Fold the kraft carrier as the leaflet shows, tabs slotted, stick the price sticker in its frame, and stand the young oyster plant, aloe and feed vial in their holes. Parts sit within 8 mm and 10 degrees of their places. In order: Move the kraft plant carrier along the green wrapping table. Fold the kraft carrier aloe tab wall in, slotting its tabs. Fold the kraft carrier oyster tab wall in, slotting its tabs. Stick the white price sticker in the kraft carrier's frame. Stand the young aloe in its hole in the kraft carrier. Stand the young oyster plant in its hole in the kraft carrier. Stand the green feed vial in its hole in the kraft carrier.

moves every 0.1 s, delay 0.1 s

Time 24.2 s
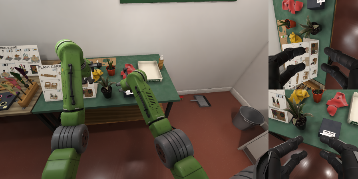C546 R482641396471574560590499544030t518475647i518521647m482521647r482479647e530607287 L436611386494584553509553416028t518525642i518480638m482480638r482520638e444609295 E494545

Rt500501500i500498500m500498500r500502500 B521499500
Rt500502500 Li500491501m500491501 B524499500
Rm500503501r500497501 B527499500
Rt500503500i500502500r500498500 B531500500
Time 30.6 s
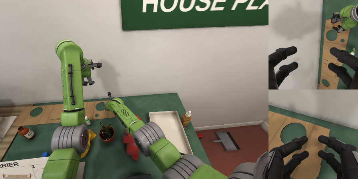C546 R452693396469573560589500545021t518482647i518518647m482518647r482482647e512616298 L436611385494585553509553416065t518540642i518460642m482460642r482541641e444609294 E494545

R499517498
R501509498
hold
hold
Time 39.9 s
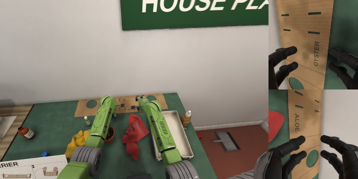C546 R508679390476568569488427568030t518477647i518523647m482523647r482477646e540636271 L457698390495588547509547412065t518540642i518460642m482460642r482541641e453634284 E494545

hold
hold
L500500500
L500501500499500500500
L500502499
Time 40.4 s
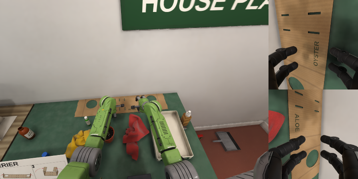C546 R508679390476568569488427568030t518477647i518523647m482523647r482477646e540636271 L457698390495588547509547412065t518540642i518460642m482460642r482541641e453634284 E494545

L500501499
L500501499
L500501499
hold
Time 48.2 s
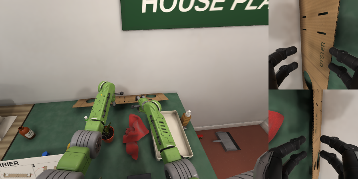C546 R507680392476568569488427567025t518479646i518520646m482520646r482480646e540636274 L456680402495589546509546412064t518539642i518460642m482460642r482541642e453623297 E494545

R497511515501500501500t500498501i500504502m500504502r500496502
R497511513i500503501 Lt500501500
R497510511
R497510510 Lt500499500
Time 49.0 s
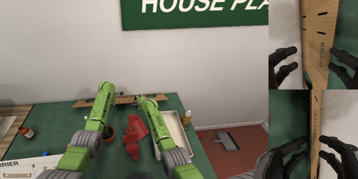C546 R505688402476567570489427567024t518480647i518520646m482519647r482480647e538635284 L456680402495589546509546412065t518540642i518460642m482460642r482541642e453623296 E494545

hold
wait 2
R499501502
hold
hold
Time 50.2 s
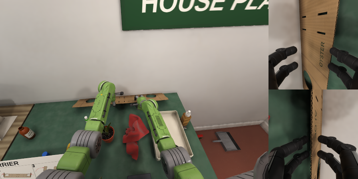C546 R505688402476567570489427567017t518484647i518517646m482515647r482485647e537635284 L456680402495589545509546412065t518540642i518460642m482460642r482540642e453623297 E494545

Rt500505500i500495500m500494500r500506500
Rt500505500i500495500m500494500r500506500
Rt500505500i500495500m500494500r500506500
Rt500505500i500495500m500499499
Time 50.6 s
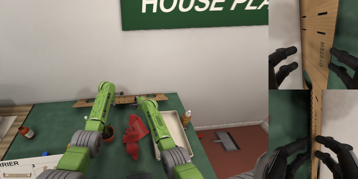C546 R505688402476567570489426567006t518490647i518512646m482509647r482491647e537635284 L456680402495589545509546412065t518540642i518460642m482460642r482540642e453623297 E494545

Rt500500499i500495500r500501499
Rt500501499i500499499m500495498r500504498
Rt500515493i500480489m500475488r500523488
Rt500527484i500465475m500461474r500539473 Lr500487500
Rt500533477i500457465m500453462r500546461
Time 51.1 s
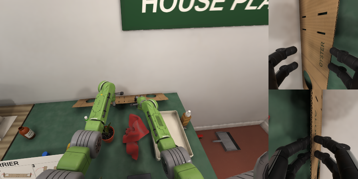C546 R505688402476567570489426567000t518493646i518508646m482508647r482493647e537635284 L456680402495589545509546412065t518540642i518460642m482460642r482540642e453623297 E494545

Ri500458466m500454462r500545462 L499499502
L500493493
Ri500459467m500455463 L501484483
L502469475502499499500r500498500
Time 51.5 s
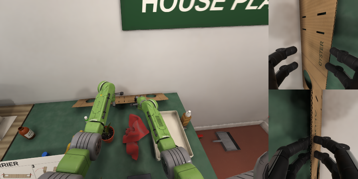C546 R505688401476567570489426567000t518494646i518506645m482506646r482494646e538635283 L456679399495588546509547412065t518540642i518460642m482460642r482531642e453624294 E494545

R500499497 L502454474502496496500r500509500
R501495490 L500440481504490490500r500511500
R502489483 L498431489505485485500r500509500
R503480480 L497427492506482483500
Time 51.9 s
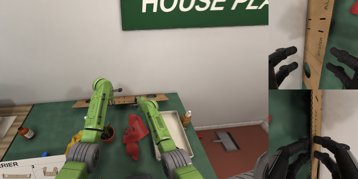C546 R505687399476567570489426567000t518494646i518506645m482506646r482494646e538635281 L457659391499586550522549416064t518540642i518460642m482460642r482537642e452627285 E494545

R503469482 L497426493506481482500
R503456489 L497427493506480481500
R503446496501500500500 L497427494506479479500e495481508
R504441499e500493502 L496431494507478478500e495481507
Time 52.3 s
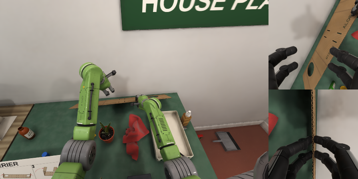C546 R507673393476567570489426567000t518495645i518507645m482507646r482495646e540635274 L456630389506581558556546431064t518540642i518460642m482460642r482540642e450620286 E494545

R504441500501500501500e500486506 L497436494508477478500e497489504
R504440500501500501500 L497442494508476477500
R504440501502500501500 L498445493508476477500
R503441501503500501500 L498449493507477477500
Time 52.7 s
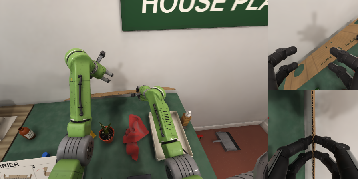C546 R508651393476566571489425566000t518495645i518507645m482507646r482495646e540630275 L455606387509571570586529459064t518540642i518460642m482460642r482540642e449615287 E494545

R503440502503500502500 L498451493508478478500
R503442503503500502500 L498459494507481481500
R503442505504501502500 L499469496505485486500
R503444505504501501500 L500483498503491492500
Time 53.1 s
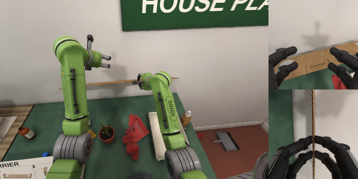C546 R510627395474562574491422562000t518495645i518507645m482507646r482495646e539623280 L454587385507562579599504488064t518540642i518460642m482460642r482540642e449609287 E494545

R503446505504500501500
R502455504503500502500
R501466502503500502500
R501481500 L500499498
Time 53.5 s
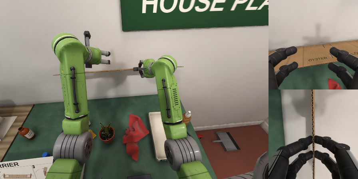C546 R511607397474558577493419558000t518495645i518507645m482507646r482495646e539615286 L454584385505560580600500494064t518540642i518460642m482460642r482540642e449607287 E494545

hold
R500499499
hold
Lt500501500
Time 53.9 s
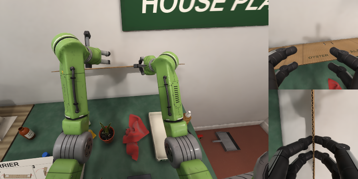C546 R511604397473557578493418557000t518495645i518507645m482507646r482495646e539613287 L454584385505560580600500494064t518540642i518460642m482460642r482540642e449607287 E494545

Lt500506503i500494503m500494503r500506503
Lt500517506i500483506m500483506r500517506
Lt500527505i500475505m500475505r500527505
Lt500523502i500476502m500476502r500526501
Li500483499m500483499r500517499
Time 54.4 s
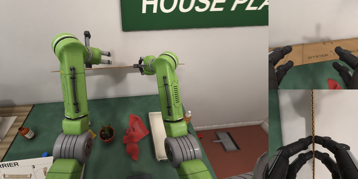C546 R511604397473557578493418557000t518495645i518507645m482507646r482495646e539613287 L454584385505560580600500494098t518557648i518443647m482443647r482557648e449607287 E494545

Lt500508499i500491499m500491499
hold
Rt500530478i500459467m500456463r500544463
Rt500530479m500455463
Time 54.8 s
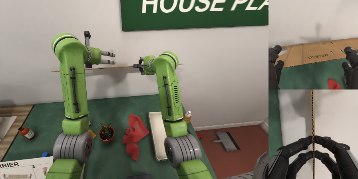C546 R511604397473557578493418557000t518495645i518507645m482507646r482495646e539614287 L454584385505560580600500494126t518574647i518426647m482426647r482574647e449607287 E494545

hold
B498498501
B494496502
B489492503
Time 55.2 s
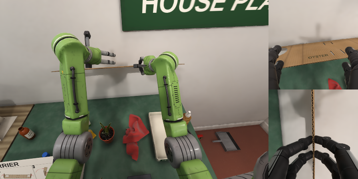C546 R511604397473557578493418557000t518495645i518507645m482507646r482495646e539613287 L454584385505560580600500494126t518574647i518426647m482426647r482574647e450607287 E494545

B484489504
B480486506
B475483508
B471480509
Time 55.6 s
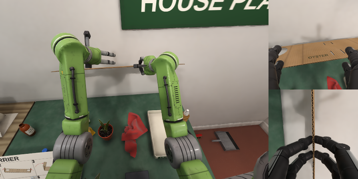C546 R511604397473557578493418557000t518495645i518507645m482507646r482495646e539613286 L454584384505560580600500493126t518574647i518426647m482426647r482574647e450607286 E494545

B468477510
B465474511
B460472512
B456469513
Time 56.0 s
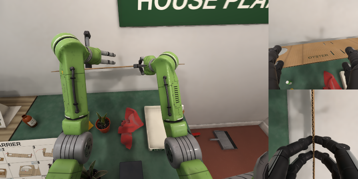C546 R511604397473557578493418557000t518495645i518507645m482507646r482495646e539614287 L454584385505560580600500493126t518574647i518426647m482426647r482574647e450607287 E494545

B454467514
B451464515
B448463516
B445461517
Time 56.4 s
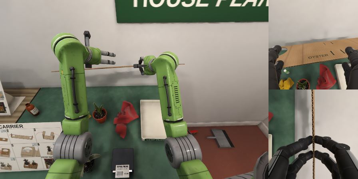C546 R511604397473557578493418557000t518495645i518507645m482507646r482495646e539614286 L454584384505560580600500493126t518574647i518426647m482426647r482574647e450607287 E494545

B443459517
B441457518
B439456518
B438456519
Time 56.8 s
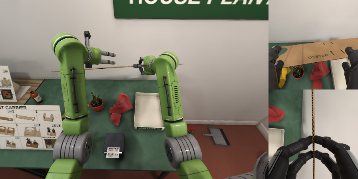C546 R511604397473557578493418557000t518495645i518507645m482507646r482495646e539613287 L454584385505560580600500493126t518574647i518426647m482426647r482574647e450607287 E494545

B437455519
B437454520
Ri500458466 B436453520
B436453520
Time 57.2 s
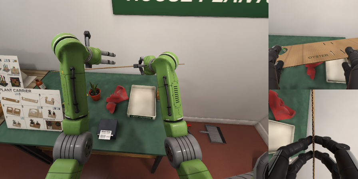C546 R511604397473557578493418557000t518495645i518507645m482507646r482495646e539614287 L454584385505560580600500493126t518574647i518426647m482426647r482574647e450607288 E494545

B436454519
B436454519
B437455519
B438455519
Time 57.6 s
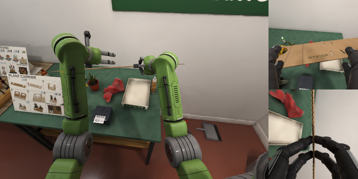C546 R511604397473557578493418557000t518495645i518507645m482507646r482495646e539613287 L454584385505560580600500493126t518574647i518426647m482426647r482574647e449607287 E494545

B440456519
B441458518
B443459517
B445461516
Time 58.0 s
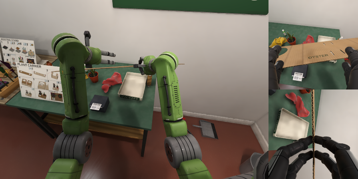C546 R511604398473557578493418557000t518495645i518507645m482507646r482495646e538614288 L454584385505560580600500494126t518574647i518426647m482426647r482574647e449607288 E494545

B448462516
B451465515
B454467514
B457470513
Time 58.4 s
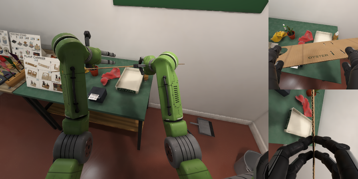C546 R510604398473557578493418557000t518495645i518507645m482507646r482495646e538614288 L454584385505560580600500494126t518574647i518426647m482426647r482574647e449607288 E494545

B460472512
B464474511
B468477510
B472480509
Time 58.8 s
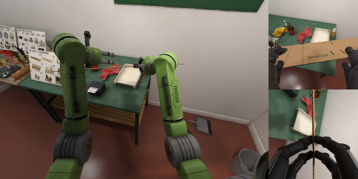C546 R510604398473557578493418557000t518495645i518507645m482507646r482495646e538614288 L454584385505560580600500494126t518574647i518426647m482426647r482574647e449607288 E494545

B476483507
B481486506
B485489505
B489493504
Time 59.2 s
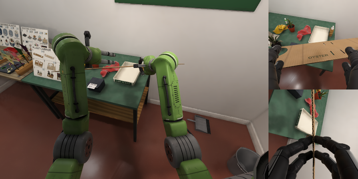C546 R510604398473557578493418557000t518495645i518507645m482507646r482495646e538614288 L454584385505560580600500494126t518574647i518426647m482426647r482574647e449607288 E494545

B494496502
hold
hold
hold
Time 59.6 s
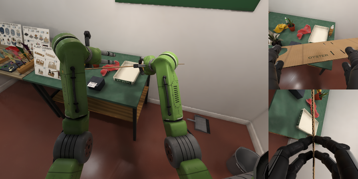C546 R510604398473557578493418557000t518495645i518507645m482507646r482495646e538614288 L454584385505560580600500494126t518574647i518426647m482426647r482574647e449607288 E494545

hold
hold
hold
hold
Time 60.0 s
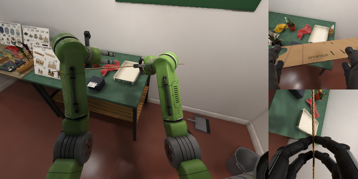C546 R511604397473557578493418557000t518495645i518507645m482507646r482495646e539613286 L454584385505560580600500494126t518574647i518426647m482426647r482574647e450607287 E494545

hold
hold
hold
R500501499 L500501499
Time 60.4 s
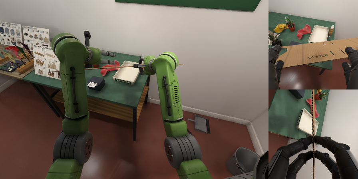C546 R511604397473557578493418557000t518495645i518507645m482507646r482495646e539614287 L454584385505560580600500494126t518574647i518426647m482426647r482574647e449607288 E494545

R500504498e500505501 L500504498e500505501
R500509498e500510501 L500509497e500510501
R500513498e500515502 L500514498e500515501
R500517499e500518502 L500517499e500518501
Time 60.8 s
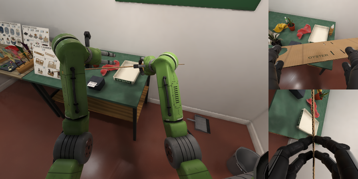C546 R511604397473557578493418557000t518495645i518507645m482507646r482495646e539614287 L454585385505560580600500494126t518574647i518426647m482426647r482574647e449608287 E494545

R500522499e500521501 L500522499e500521501
R500526499e500524499 L500525499e500524499
R500526498e500524499 L500526499e500525499
R500523498e500523501 L500523498e500524500
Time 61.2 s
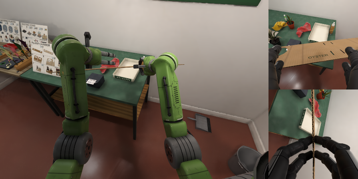C546 R511605397473557578493418557000t518495645i518507645m482507646r482495646e539614287 L454585385505560580600500494126t518574647i518426647m482426647r482574647e449608287 E494545

R500521498e500523501 L500522498e500523501
R500521498e500523502 L500521498e500523501
R500523499e500524501 L500524499e500524501
R500523499e500524501 L500524499e500524501
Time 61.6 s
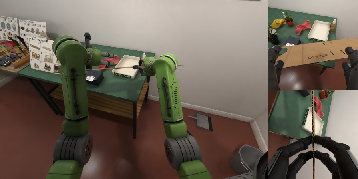C546 R511605397473557578493418557000t518495645i518507645m482507646r482495646e539614286 L454586385505560580600500494126t518574647i518426647m482426647r482574647e449608287 E494545

R500523499e500523501 L500523499e500524501
R500521499e500522501 L500520498e500522501
R500522498e500522501 L500521498e500522501
R500521498e500522501 L500521498e500522501
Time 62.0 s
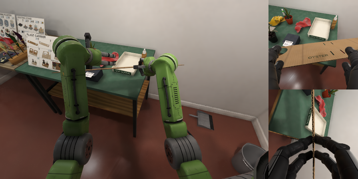C546 R510605397473557578493418557000t518495645i518507645m482507646r482495646e539614286 L454586385505560580600500494126t518574647i518426647m482426647r482574647e449609287 E494545

R500522498e500523501 L500522499e500522501
R500520499e500522502 L500520499e500521501
R500521499e500522501 L500522499e500522501
R500520499e500521502 L500521498e500522501
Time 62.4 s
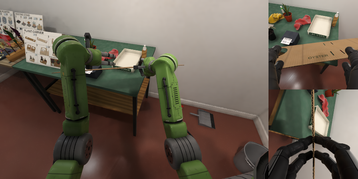C546 R510606397473557578493418557000t518495645i518507645m482507646r482495646e539614286 L454586385505560580600500494126t518574647i518426647m482426647r482574647e449609287 E494545

R501521499e500522501 L500521498e500522501
R500521499e500522501 L500520499e500521501
R500521499e500522501 L500521499e500522501
R500521498e500522501 L500521499e500522501
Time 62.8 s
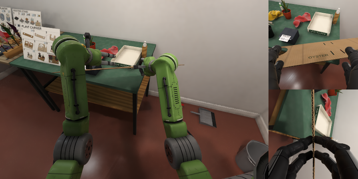C546 R511605397473557578493418557000t518495645i518507645m482507646r482495646e539614287 L454586385505560580600500494126t518574647i518426647m482426647r482574647e449609287 E494545

R500521498e500522501 L500521499e500522501
R500521499e500522501 L500521499e500522500
R500520499e500521501 L500521498e500521500
R500519499e500520501 L500520498e500521500
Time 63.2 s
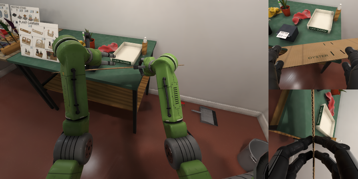C546 R510606397473557578493418557000t518495645i518507645m482507646r482495646e539615287 L454586385505560580600500494126t518574647i518426647m482426647r482574647e449609287 E494545

R500519499e500520501 L500519499e500520501
R500519499e500520501 L500518499e500520502
R500516499e500519502 L500516499e500518502
R500513498e500516503 L500513499e500515503
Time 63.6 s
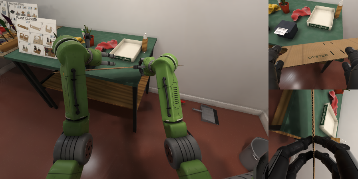C546 R510605398473557578493418557000t518495645i518507645m482507646r482495646e539614287 L454586385505560580600500494126t518574647i518426647m482426647r482574647e449609287 E494545

R500508498e500511502 L500509499e500510502
Le500505501
hold
hold
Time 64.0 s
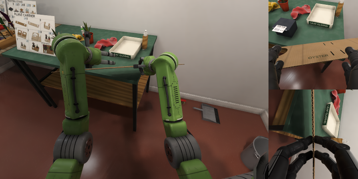C546 R510604397473557578493418557000t518495645i518507645m482507646r482495646e539614287 L454585385505560580600500494126t518574647i518426647m482426647r482574647e449608287 E494545

hold
R502511503506500501500 L501507507t500498500i500502500m500502500r500498500
R503521506512500501500t500529480i500458465 L502515516t500492500i500507500m500507500r500493500
R504530507517500502500 L503523524501500500500t500488500i500512500m500512500r500488500
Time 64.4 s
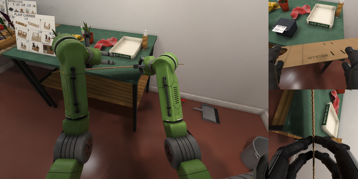C546 R511605398473555579494417555000t518495645i518507645m482507646r482495646e539616286 L454586386505560580600500494126t518574647i518426647m482426647r482573647e449608288 E494545

R504530507519501502500 L503526528t500489500i500511500m500511500r500489500
R504532507519501502500 L503528531t500492500i500511500m500511500r500489500
R503531507519500502500 L503528531t500494500i500511500m500511500r500489500
R503532505518500502500 L503528531502500500500t500495500i500511500m500511500r500489500
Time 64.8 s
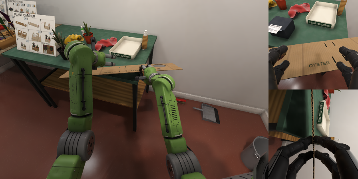C546 R512617402473534590496406534000t518495645i518507645m482507646r482495646e541629277 L455596398505560580600500494104t518560647i518440647m482440647r482560647e450611291 E494545

R503532504516501502500 L503528531t500495500i500504500m500504500r500496500
R503529501512501501500 L503528531t500493500i500504500m500504500r500496500
R502524500508500501500 L503528531502500500500t500493500i500503500m500503500r500497500
R500519499505500501500 L502528531i500514499m500514499r500485499
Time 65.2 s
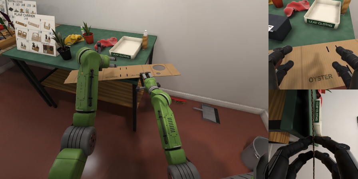C546 R513629404473514595497401514000t518495645i518507645m482507646r482495646e542637270 L456608411505559580600500493089t518553647i518449647m482449647r482551647e450612295 E494545

R499516499504500501500 L502527530t500502500i500501500m500501500r500499500
R499513499504500501500 L502523526t500499500i500499500m500499500r500501500
R500511499504500500500 L502518520502500500500t500499499
R500506499 L501510510
